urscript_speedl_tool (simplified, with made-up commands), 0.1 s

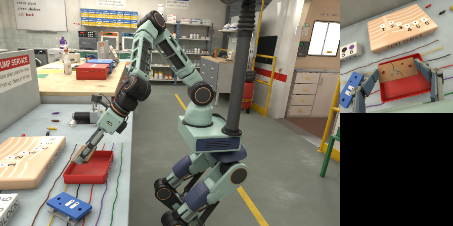R -267 374 709, -62 79 -3, -5 0 100, 111. Base. Camera 455, 1 31 95, 100 -5 0

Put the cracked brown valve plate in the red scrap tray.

speedl(in_tool([-0.004, -0.009, 0.002, 0.00, 0.00, 0.00]), a=5)
rq_move(59)
set_base([0.000, 0.000, 0.00])
